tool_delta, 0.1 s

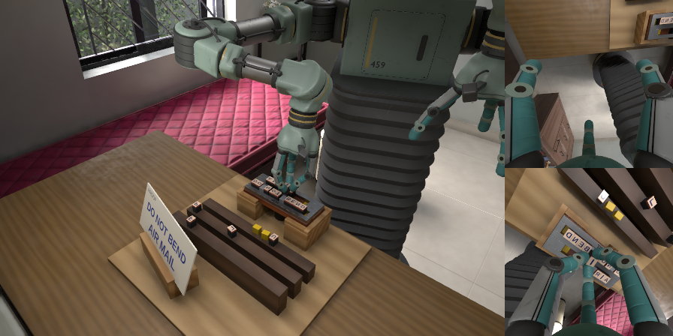R 90 514 660, -11 98 -15, -85 -2 52, 11, tips 0 -8 147, 14 7 148, -16 7 149. L 367 315 526, 0 100 0, -95 0 30, 142, tips 0 82 147, 71 -41 147, -71 -41 147. Base. Camera 659, 0 58 82, 100 0 0

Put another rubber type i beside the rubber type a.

R476480507495503524489t500500500i493499498m508499497 L500499500 B500500500
